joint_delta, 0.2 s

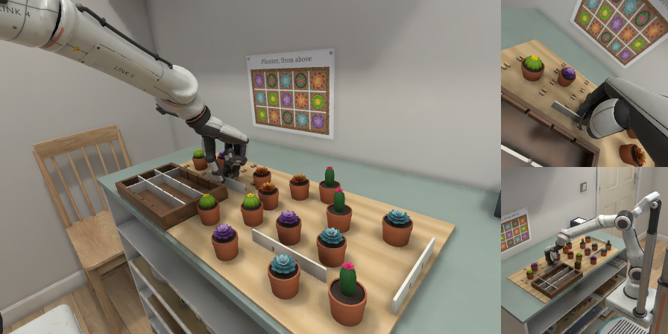R joints -23 13 105 -31 39 27, 631 220 41, -9 0 -100, 100 2 -9, 0, tips 21 57 176, 33 77 178, 9 78 178, -14 57 89, -30 57 80. Torso joints 349. Base. Camera 201 -396 375, 61 70 -39, 72 -68 -10

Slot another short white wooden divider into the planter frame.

Rt502514495i498493497m500494497r500500496l501501497 B500500500
